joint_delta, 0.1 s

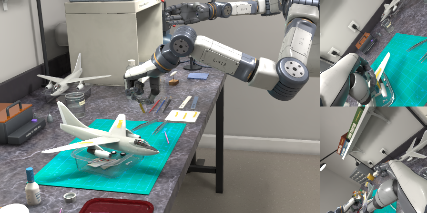R joints 57 70 -63 126 -103 2 -87, 435 -45 327, 1 100 2, 100 -1 0, 96, tips 15 -12 123, 21 106 124, 4 106 125, -13 107 122, -28 104 102. L joints 9 59 17 93 73 -70 -27, 465 424 141, 18 4 -98, -93 33 -16, 0, tips 17 -39 106, 19 -51 108, 7 -45 63, -10 -43 56, -22 -42 51. Torso joints 531. Camera 130 1482 505, 24 -92 -32, -97 -24 -4

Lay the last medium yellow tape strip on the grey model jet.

L637524392359518452497500t500497498i500505497m500500501r500501500l500500500
